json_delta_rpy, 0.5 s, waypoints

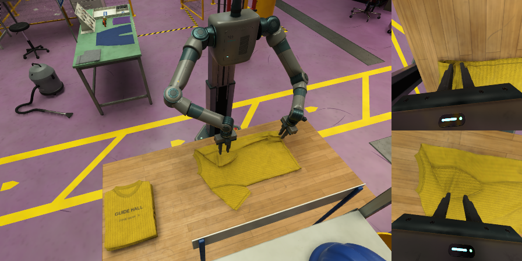R 583 -246 123, 0 -1 -100, 0 100 -1, 40. L 533 230 44, -17 0 -98, 98 0 -17, 22. Base. Camera 1304 -606 1248, -64 16 -75, 29 96 -4

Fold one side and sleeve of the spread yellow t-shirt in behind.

{"left": {"position": {"x": -2.0, "y": -1.5, "z": -23.5}}, "base": {"forward": 0.1, "left": 0.1, "turn_left": 0.0}}
